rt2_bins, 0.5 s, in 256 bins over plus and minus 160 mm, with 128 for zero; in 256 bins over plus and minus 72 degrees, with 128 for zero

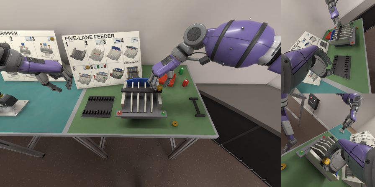R 497 -88 156, 0 0 -100, -21 98 0, 29, tips 15 25 124, 23 68 125, 6 69 125, -10 41 66. L 450 305 197, 0 0 -100, -64 77 0, 16, tips 15 -32 124, 24 -62 125, 6 -62 125, -10 -41 65. Base. Head 0 50. Camera 158 -1 505, 64 0 -76, 0 -100 0

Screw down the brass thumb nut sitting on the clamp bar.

0 128 128 123 128 128 219 198 128 131 128 128 126 128 128 125 128 128 128 128 128 128 128 128 128 128 213 128 128 128 128 128 128 128 128 128 128 128 128 128 128 128 128 128
